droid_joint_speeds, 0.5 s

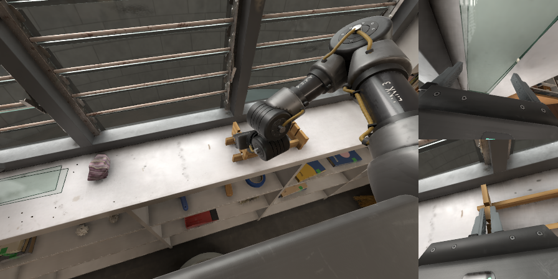R joints 99 31 -130 135 -69 -66 13, 509 -255 102, 74 0 -67, 0 -100 0, 11. L joints 89 42 -136 41 -60 3 -170, 567 705 35, -1 50 -87, -100 -2 0, 108. Torso joints 923. Base. Camera 124 -20 614, 61 -17 -78, -27 -96 0

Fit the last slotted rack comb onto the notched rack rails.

[-0.10, 0.07, 0.06, -0.06, 0.11, -0.05, -0.21, 1.00, 0.00, 0.00, 0.00, 0.00, 0.00, 0.00, 0.00, 0.02, 0.000, 0.000, 0.000, 0.000]
